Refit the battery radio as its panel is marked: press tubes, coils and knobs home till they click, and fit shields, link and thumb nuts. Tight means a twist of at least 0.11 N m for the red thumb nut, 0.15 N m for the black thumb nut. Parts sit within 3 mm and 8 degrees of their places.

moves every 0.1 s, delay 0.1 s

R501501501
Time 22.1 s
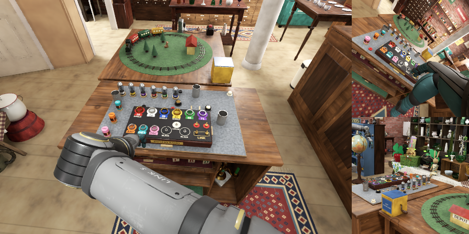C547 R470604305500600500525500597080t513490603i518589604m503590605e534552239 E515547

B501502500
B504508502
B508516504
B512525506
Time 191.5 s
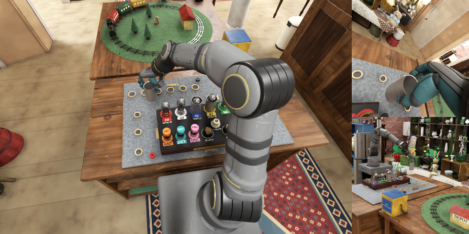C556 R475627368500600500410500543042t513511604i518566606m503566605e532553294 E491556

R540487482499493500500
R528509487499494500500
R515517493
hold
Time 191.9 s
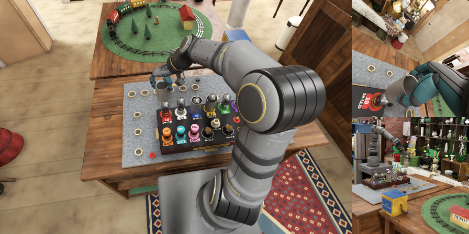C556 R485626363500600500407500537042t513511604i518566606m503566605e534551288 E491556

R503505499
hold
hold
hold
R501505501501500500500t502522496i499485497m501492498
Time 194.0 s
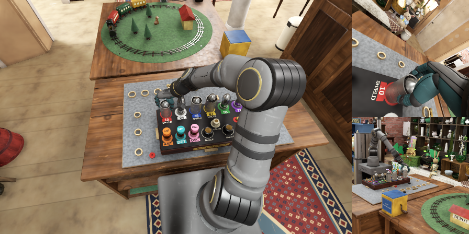C556 R486653363500600501407499536040t513511605i518565605m504565605e538558302 E491556

R501504500t502524495i499484497m500492499
R501502500t500508499i500495499m500497499
R501501500t500499500i500501500m500501500
R501500500t500499500i500501500
Rt500498500i500501500m500501500
R501497500t500498500i500502500m500502500
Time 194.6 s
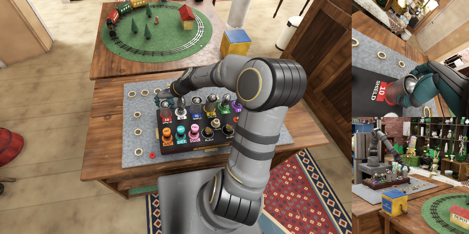C556 R486653363500600500407500536045t513509605i518567605m503567605e538558301 E491556

R501483500t500494500i500505500m500505500
R501468500t500492500i499511500m501511500
R500459500t500494500i499508500m500508500
R500459500t500497500i500504500m500504500
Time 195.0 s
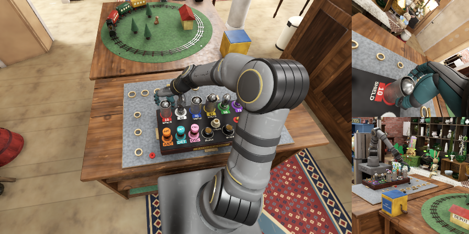C556 R486646363500600500407500536059t513503605i518575606m504574605e537555296 E491556

R500471500
R501485500t500501500i500499500
hold
hold
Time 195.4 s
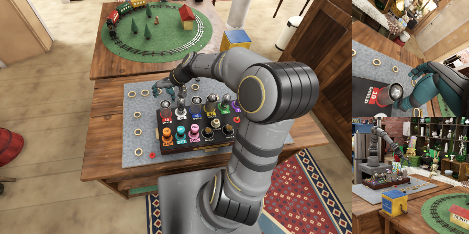C556 R486637363500600500407500536062t513502605i518576605m503576605e536553292 E491556

hold
hold
Rt499499500i499502500m500495499
Rt500495500i498506500m500479492
Rt500490499i497510499m501467477
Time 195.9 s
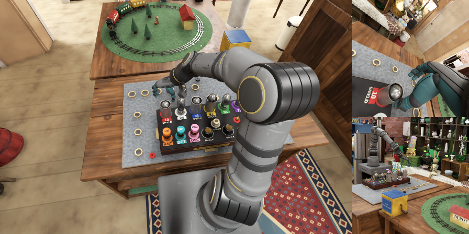C556 R486637363500600500407500536060t513501605i517578606m503568603e536553292 E491556

Rt500489499i496510499m502469464
Rt500492499i497507499m501481470
Rt500496499m501493484
Rm500498494
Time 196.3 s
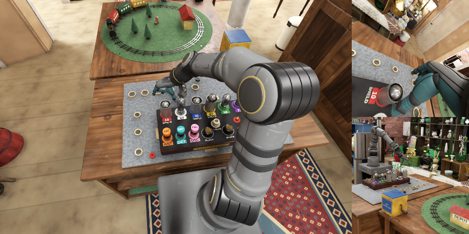C556 R486637363500600500407500536060t513490603i513588604m505537568e536553292 E491556

Rm500500495
hold
hold
R500498501500501501500t500502500i500499500
R501486504499506501500t500509500i500494501
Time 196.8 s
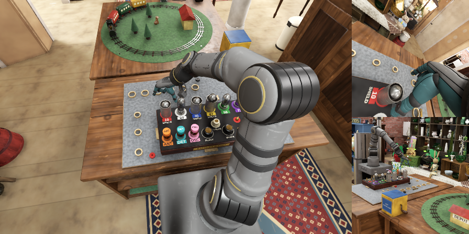C556 R486637363500600500407500536059t513490603i513587605m505537563e536553292 E491556

R502473510498511501500t500513495i500489493
R504475523497516501500t500515488i500490490
R506487537497519502500t500512488i500493488
R507508546497521502500t500511491i500493490
